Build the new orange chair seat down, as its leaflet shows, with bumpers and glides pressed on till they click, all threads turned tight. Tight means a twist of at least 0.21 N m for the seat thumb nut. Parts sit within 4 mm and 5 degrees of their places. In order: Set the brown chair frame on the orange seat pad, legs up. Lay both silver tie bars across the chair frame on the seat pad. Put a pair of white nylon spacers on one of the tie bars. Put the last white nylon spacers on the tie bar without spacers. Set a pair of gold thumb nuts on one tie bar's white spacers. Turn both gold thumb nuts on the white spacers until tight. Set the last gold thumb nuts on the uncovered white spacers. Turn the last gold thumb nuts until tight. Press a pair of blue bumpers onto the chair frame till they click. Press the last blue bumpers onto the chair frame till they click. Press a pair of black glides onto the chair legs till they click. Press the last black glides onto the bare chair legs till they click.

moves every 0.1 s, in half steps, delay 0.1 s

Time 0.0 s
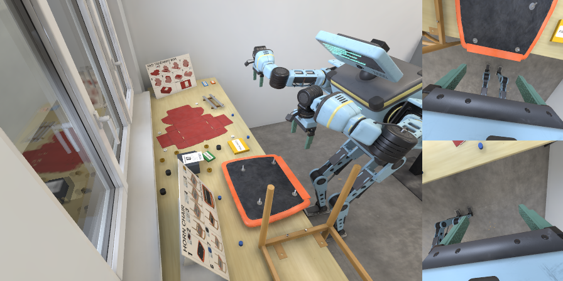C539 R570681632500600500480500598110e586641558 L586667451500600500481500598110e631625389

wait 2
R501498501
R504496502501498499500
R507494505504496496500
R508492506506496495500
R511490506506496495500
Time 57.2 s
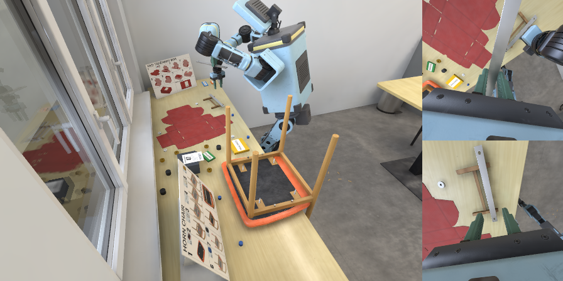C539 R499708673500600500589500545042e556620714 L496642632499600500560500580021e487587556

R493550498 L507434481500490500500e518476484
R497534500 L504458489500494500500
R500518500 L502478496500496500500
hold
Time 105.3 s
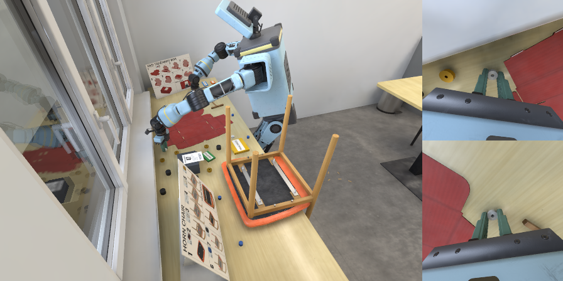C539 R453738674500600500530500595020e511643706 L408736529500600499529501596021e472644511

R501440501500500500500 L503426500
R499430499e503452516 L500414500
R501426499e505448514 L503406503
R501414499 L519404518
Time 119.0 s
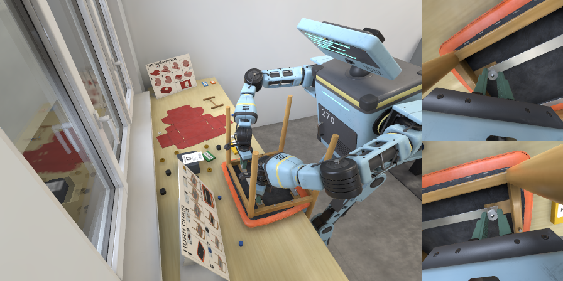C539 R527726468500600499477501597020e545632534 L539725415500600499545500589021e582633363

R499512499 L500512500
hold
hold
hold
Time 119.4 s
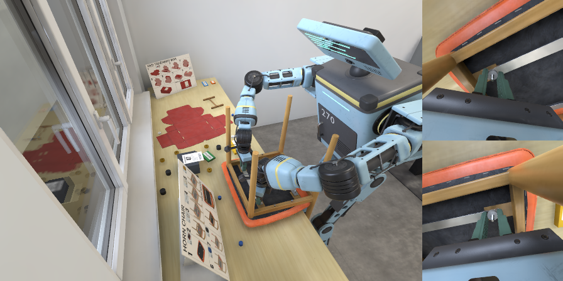C539 R527728468500600499477501597020e545634533 L539727415500600499545500589021e582635363

hold
hold
R500502500
hold
hold
R500502500501500499513 L500504500500500500513
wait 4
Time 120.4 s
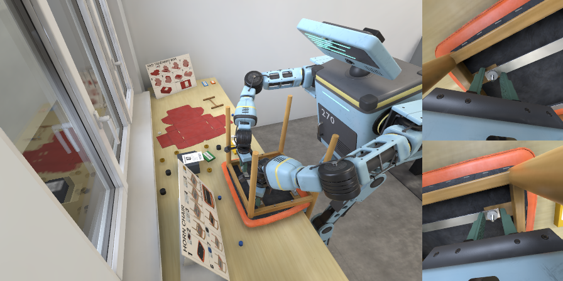C539 R527728468500600500477500597033e545634532 L539728415500600499545500589033e582635363

hold
R499476499e500478503 L500478500e500480497
R499450499e499462508 L500454500e502464493
R500424500e500452516 L499430501e505454488
R501412501500500500500e502448520 L504420499500498500500e510452484
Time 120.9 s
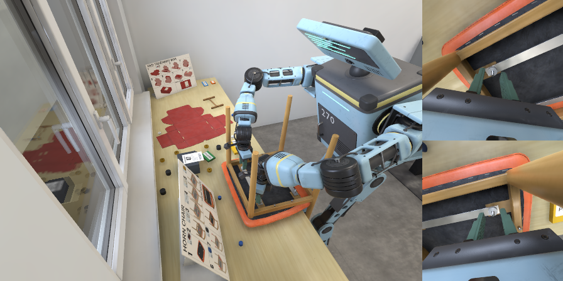C539 R527721468500600500477500597033e545630533 L539721415500600499545501589034e582631363

R500398500e504442520 L519410494500490500500e519444473
R501392499e509440519 L535410488500482500500e528442462
R501392499e509442516 L552416481500474500500e535446458
R501390499e512444513 L562420477500468500500e543448452
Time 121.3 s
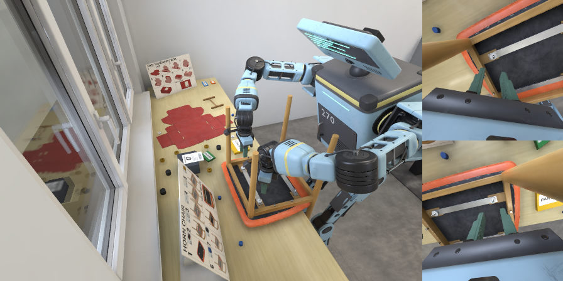C539 R527699468500600500477500597033e546618538 L544702413499600499536501593034e586620357

R501390499e513446512 L565422477501466499500e548452452
R499390499e514448509 L562418480501466499500e551454458
R499390499e517450507 L554414482500468497500e547450466
R500390500e518448505 L545408484499472499500
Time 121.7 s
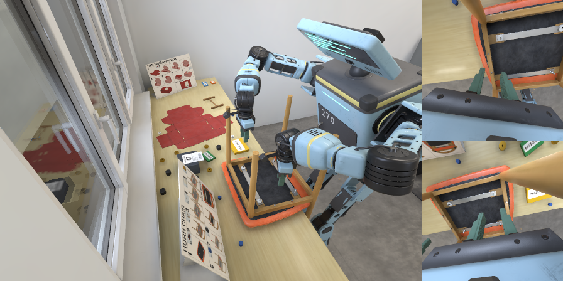C539 R527674468500600500477500597033e549605541 L558684408499600500511500599034e596609346

R501390501 L535402488500476500500
R505392503 L525400492501478499500
R515394511e508478503 L513398494500482497500e531454496
R524398521 L506396498499486499500e525452507
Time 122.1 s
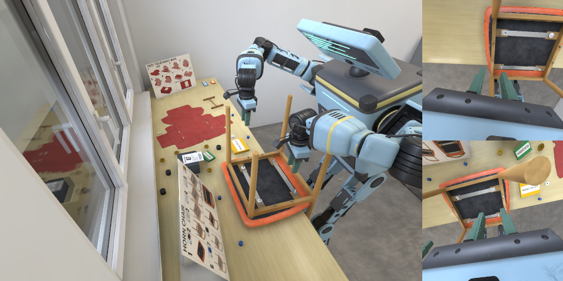C539 R528650468500600500477500597033e553595542 L565663406499600500493500600034e606599342

R540410536500502500500e538442534 L501394501500488500500e521456511
R555424547e547438547 L501398501500488500500e518462511
R565434552500502500500e545458557 L499396501500488500500e516456515
R566466557 L500416500500490497500e510466518
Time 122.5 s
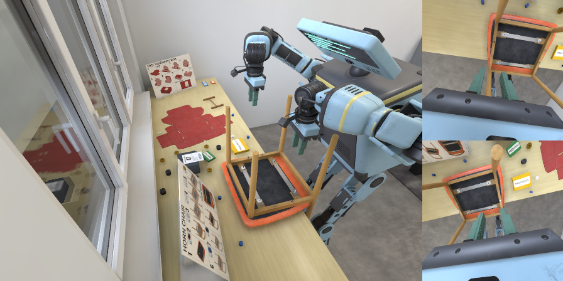C539 R538631477499600500478500597033e560585549 L566639406499600500484500599034e612588343

R548476545501502499500 L497434500500492500500
R533488532 L497458500
R519496513 L499480499499498499500
hold
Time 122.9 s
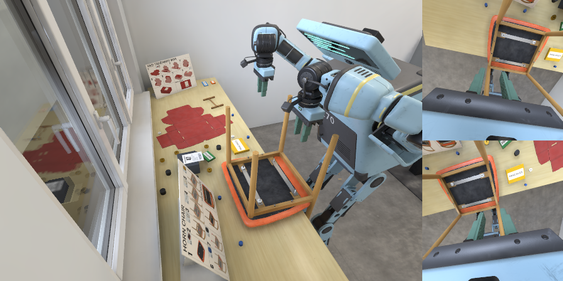C539 R548626486500600500479500598033e566584559 L566627406499600500479500598034e614583346

L499500499
R499500501
hold
B500499501
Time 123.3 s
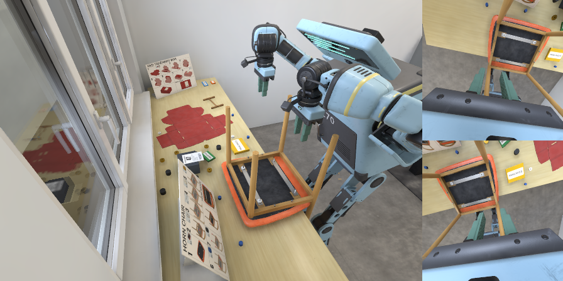C539 R548626486500600501479499598033e566584560 L566627406500600500479500598034e614583346

B500496502
B501494503
B501492504
B501490505
